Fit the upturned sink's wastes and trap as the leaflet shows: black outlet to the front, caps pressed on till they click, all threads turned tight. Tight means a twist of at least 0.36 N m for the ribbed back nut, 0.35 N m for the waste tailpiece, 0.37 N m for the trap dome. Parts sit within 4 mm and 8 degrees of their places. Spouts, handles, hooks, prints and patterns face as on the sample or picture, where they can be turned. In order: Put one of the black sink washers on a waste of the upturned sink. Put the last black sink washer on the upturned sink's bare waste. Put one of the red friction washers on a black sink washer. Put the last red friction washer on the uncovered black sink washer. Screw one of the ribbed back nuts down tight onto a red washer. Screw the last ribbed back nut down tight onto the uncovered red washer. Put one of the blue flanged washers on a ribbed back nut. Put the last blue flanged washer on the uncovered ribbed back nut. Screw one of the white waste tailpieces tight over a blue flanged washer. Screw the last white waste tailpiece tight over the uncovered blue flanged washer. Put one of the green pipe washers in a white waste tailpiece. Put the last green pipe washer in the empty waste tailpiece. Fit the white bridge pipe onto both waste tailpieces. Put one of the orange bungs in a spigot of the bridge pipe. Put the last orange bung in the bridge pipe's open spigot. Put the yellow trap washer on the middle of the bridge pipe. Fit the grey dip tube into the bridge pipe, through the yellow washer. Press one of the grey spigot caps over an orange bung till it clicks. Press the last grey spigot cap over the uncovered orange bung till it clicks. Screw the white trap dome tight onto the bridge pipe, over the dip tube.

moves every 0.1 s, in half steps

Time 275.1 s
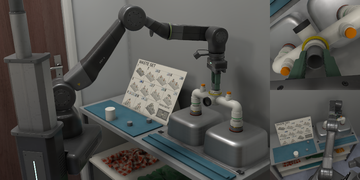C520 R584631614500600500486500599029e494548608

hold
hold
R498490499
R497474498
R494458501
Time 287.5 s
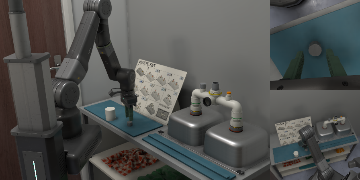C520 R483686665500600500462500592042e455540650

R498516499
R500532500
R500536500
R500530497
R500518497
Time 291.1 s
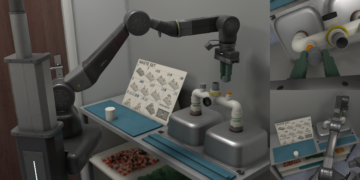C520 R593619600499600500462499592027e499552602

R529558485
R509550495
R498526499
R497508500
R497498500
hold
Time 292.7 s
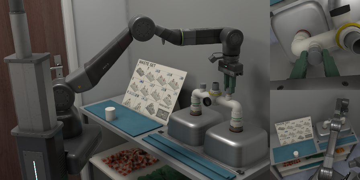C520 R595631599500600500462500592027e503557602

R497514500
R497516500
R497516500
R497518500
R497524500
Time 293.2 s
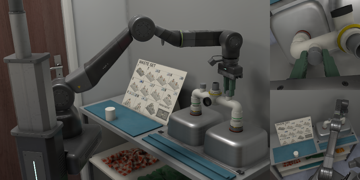C520 R595633599501600500462500592027e504558602

R497530500
hold
R497528500
R497516500
R497506500
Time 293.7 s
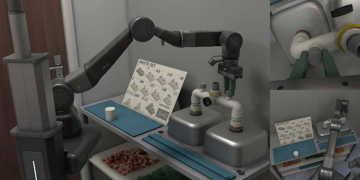C520 R595633599501600500462500592027e504558602

R497502500
hold
hold
R497498500500500500500
hold
hold
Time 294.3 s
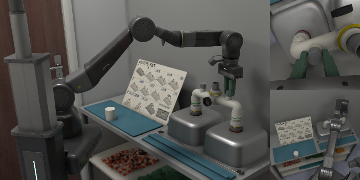C520 R595633599500600500462500592027e504558602

hold
R497498500500500500512
hold
hold
hold
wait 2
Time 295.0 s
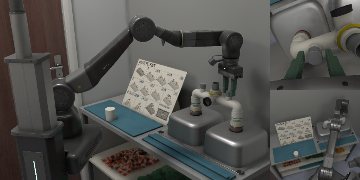C520 R595633599500600500462500592039e504558602

R497490498
R496472499500498500500
R494446501500494500500
R489416504500488500500
R477398513500484500530
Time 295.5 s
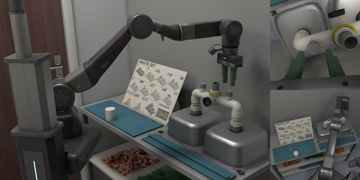C520 R594619600500600500456500590039e502555602

R459398526500480500500
R442416536500478500500
R427444545500480500500
R415470553500480500500
R404492562500478500500
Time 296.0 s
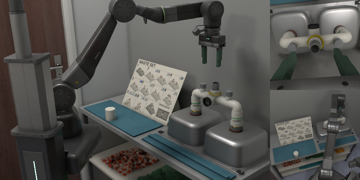C520 R575603612501600500439501579069e485538605

R396512566502476501500
R393528566502474501500
R396538566500474500500
R397544564500474500500
R400550564500474500500
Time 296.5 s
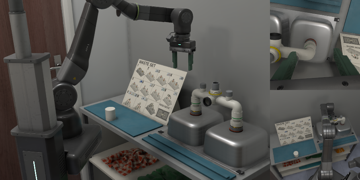C520 R546613630501600500421501561069e462525609

R401554562499474502500
R401558562500474503500
R404560562502472501500
R405562560500472500500
R405564560500474500500
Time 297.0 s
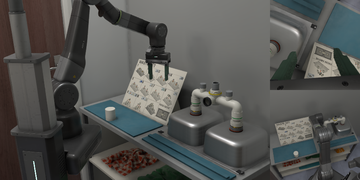C520 R520630648500600499408501539069e450521614

R405564560502474501500
R405564560502474501500
R406564559500474500500
R406564559500474500500
R405562560502474501500
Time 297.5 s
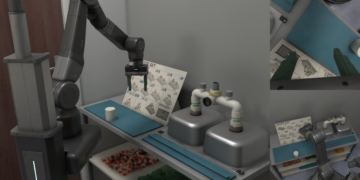C520 R494648665500600499401500514069e444522624

R405562560502474501500
R405564560502474501500
R405564560502476501500
R406564559502478501500
R410562557503478500500
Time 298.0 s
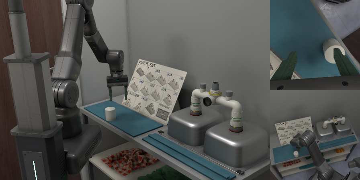C520 R467667681500600500400500491069e437528642

R421554553503480500500
R440540537500486500500
R464524523500492500500
R484508511502496501500
hold
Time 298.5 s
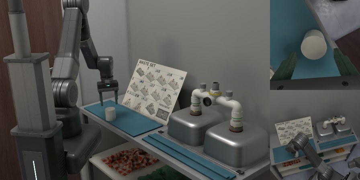C520 R456674689500600500402500481069e431534653

hold
hold
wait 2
R502500497
hold
hold
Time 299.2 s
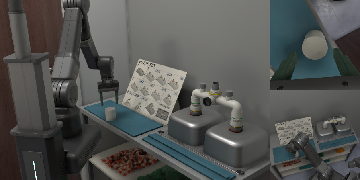C520 R456675689500600500402500481069e431534653

hold
R501508496
R501518493
R499526494
R500532497
R501534498
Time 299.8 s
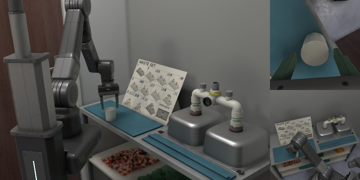C520 R456680688500600500402500481069e432538657

R500532500
R498530499
R498526499
R500516497
hold
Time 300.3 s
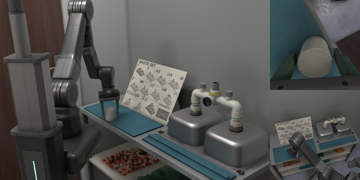C520 R457688688500600500402500481069e434543662

hold
R498500499500500500476
hold
R500498500
hold
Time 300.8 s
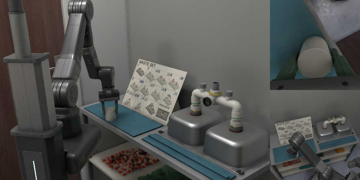C520 R457688688500600500402500481056e434543663

hold
hold
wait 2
R505476494500496500500
R518452486500492500500
R545434472500484500500
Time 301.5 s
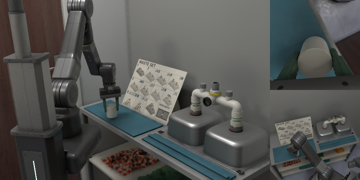C520 R460681686500600500403500476055e434540658

R572426457500478500500
R586426448500474500500
R591430444500470500500
R594432444498470499500
R597434444500470497500
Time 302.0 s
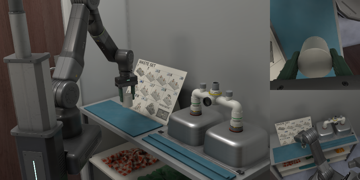C520 R484662672500600500413500451055e444528638

R597436441500468497500
R597436441498468499500
R595436443500468500500
R597438444500466500500
R598438442498466499500
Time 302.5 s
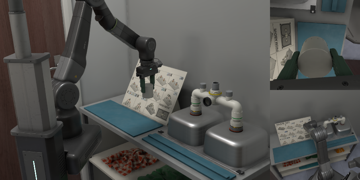C520 R512644656499600501432500426055e451524623

R598440442498468499500
R597440441498468499500
R597442441498466499500
R597442441501466498500
R597442441501468498500
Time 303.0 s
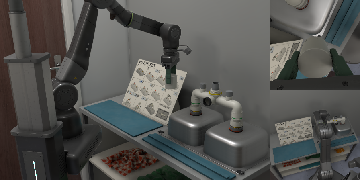C520 R540628640500600501459500409055e461525615

R598444442498468499500
R598446442498468499500
R600448441500470500500
R600452441501470498500
R601460439500470497500
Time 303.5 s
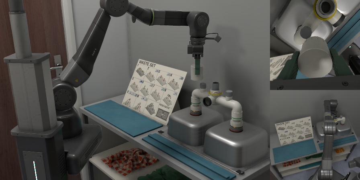C520 R568614623500600500488500401055e477533610

R597468441498472499500
R578492452500478500500
R554518466501484498500
R526536482
R506544495498498499500
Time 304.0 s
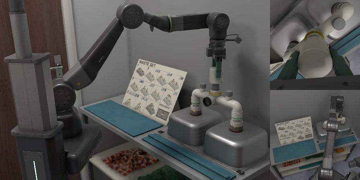C520 R584617613500600500503500400055e492545607

R499542502
R496536502
R497522500
hold
hold
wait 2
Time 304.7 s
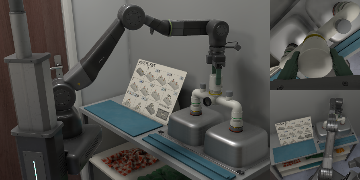C520 R584624614500600500503500400055e493547608

hold
R496496499
hold
R496498499
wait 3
R497502500
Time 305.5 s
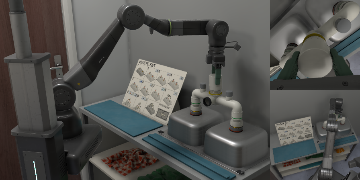C520 R584624614500600500503500400055e493546608

R497508500
R497510500
R498510499
R498510499
R498506499
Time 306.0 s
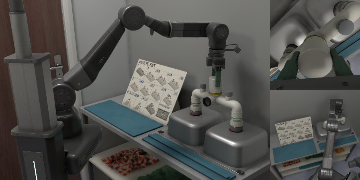C520 R584626614500600500503500400055e494547608

hold
hold
R497500500500548500500
R497500500500598500500
R497500500500616500500
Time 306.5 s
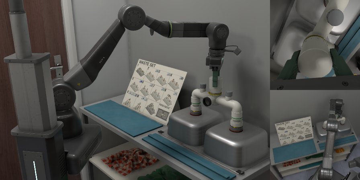C520 R584627614500600500457500410055e494547608

R497500500500618500500
R497500500498616499500
R497500500498616499500
R497500500500616500500
R497500500498616499500
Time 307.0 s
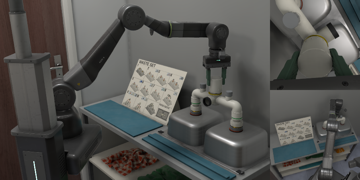C520 R584627614500600500400500500055e494547608

R497500500498616499500
R497500500500616500500
R497500500500616500500
R497500500500618500500
R497500500500618500500
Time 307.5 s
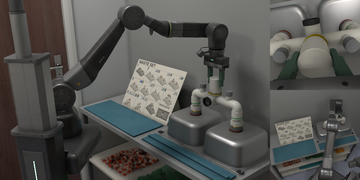C520 R584627614500600500456500590055e493547608

R497500500500616500500
R498500499500616500500
R498500499500616500500
R498500499502616501500
R498500499502616501500
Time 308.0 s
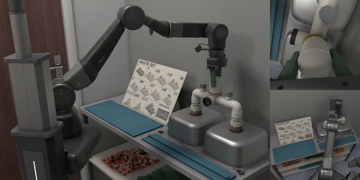C520 R584627614500600500561500579055e493547608

R498500499502616501500
R497500500502618501500
R497500500502618501500
R497500500502616501500
R496500499502616501500
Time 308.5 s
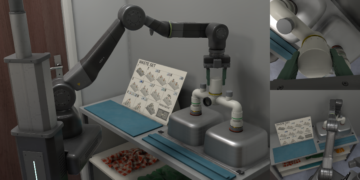C520 R584627614500600500598500479055e494547608

R496500499502616501500
R496500499500616500500
R497500500500608500510
R497500500500568500508
hold
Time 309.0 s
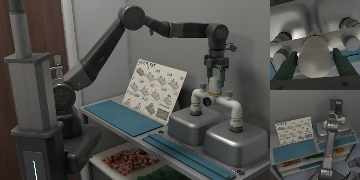C520 R584627614500600500548500412064e493547608

hold
R498498499500492500500
R498498499500450500500
R498498499500406500500
R498498499500388500500
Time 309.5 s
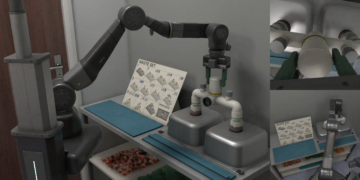C520 R584627614500600500583500445063e494547608

R498498499500384500500
R497498500500384500500
R497498500500384500500
R496498499500384500500
R497498498502384501500
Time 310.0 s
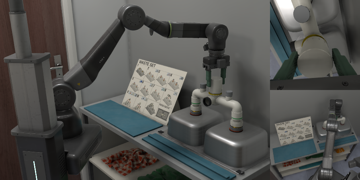C520 R584627614500600500586500551063e493547608

R498498499502384501500
R498498499500384500500
R497498500501384498500
R497498500501384498500
R497498500500384500500
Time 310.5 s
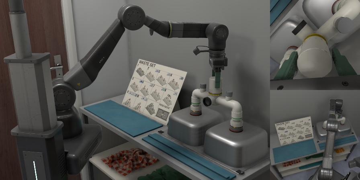C520 R584627614500600501492499600063e493547608

R497498500498382499500
R497498500498382499500
R497498498500384500500
R498500499500384500500
R498500499500384500500
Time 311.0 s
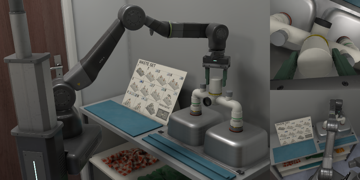C520 R584627614500600500407500536063e494547608

R497498500500384500500
R497498500500384500500
R498498499500384500500
R498498499501384498500
R497498498501384498500
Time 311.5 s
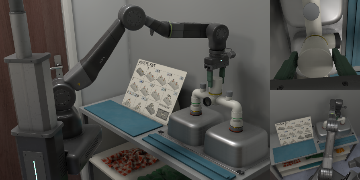C520 R584627614500600500427500432063e494547608

R496498499500384500500
R497498500500384500500
R500498500500392500478
R498498499501434498500
R497498500501478498500
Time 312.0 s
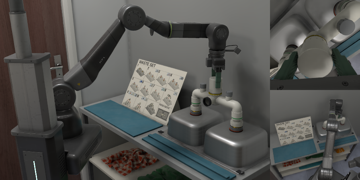C520 R584627614500600500503500400063e494547608

hold
hold
hold
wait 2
R498498499500550500500
R498498499500600500500
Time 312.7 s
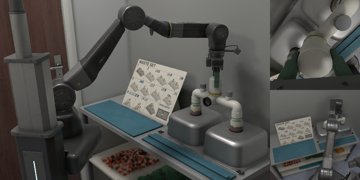C520 R584627614500600501477501403055e493547608

R497498498500614500500
R496498499499616502500
R496498499499616502500
R497500500500616500500
R497500500500616500500
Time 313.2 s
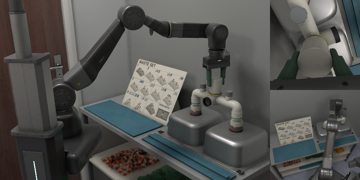C520 R584627614500600500403500477055e493547608

R497498500500616500500
R497498500502616501500
R497500500502616501500
R497498500502618501500
R497498500502618501500
